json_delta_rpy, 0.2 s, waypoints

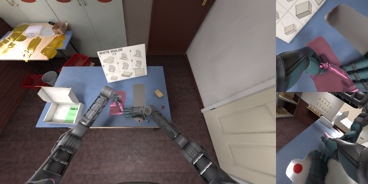R 412 53 749, 3 21 -98, 14 97 21, 30, tips 56 104 75, 26 143 97, 4 154 102, -18 145 98. L 494 189 801, -50 1 -86, -86 2 50, 0, tips 15 -40 125, 16 -54 126, 6 -45 64, -10 -42 57. Base. Head 0 64. Camera 222 0 1594, 44 0 -90, 0 -100 0

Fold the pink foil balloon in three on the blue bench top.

{"right": {"position": {"x": -1.5, "y": -1.5, "z": -4.3}, "rotation": {"roll": -2.0, "pitch": 0.7, "yaw": 0.3}, "grip": 0.16, "thumb": {"thumb_x": 0.0, "thumb_y": 0.2, "thumb_z": 0.1}, "index": {"index_x": 0.2, "index_y": 0.7, "index_z": -0.6}, "middle": {"middle_x": 0.2, "middle_y": -9.0, "middle_z": 8.0}, "ring": {"ring_x": 0.1, "ring_y": 0.2, "ring_z": 0.2}}, "left": {"position": {"x": -0.4, "y": -0.7, "z": -8.6}, "rotation": {"roll": 0.0, "pitch": -0.3, "yaw": 0.1}, "grip": 0.01, "thumb": {"thumb_x": 0.6, "thumb_y": -9.9, "thumb_z": -3.3}, "index": {"index_x": 1.7, "index_y": 10.4, "index_z": -3.7}, "middle": {"middle_x": 0.0, "middle_y": 0.4, "middle_z": 0.0}, "ring": {"ring_x": 0.0, "ring_y": 0.2, "ring_z": 0.0}}, "base": {"forward": 0.0, "left": 0.4, "turn_left": 0.0}, "head": {"pan": -0.2, "tilt": 0.0}}
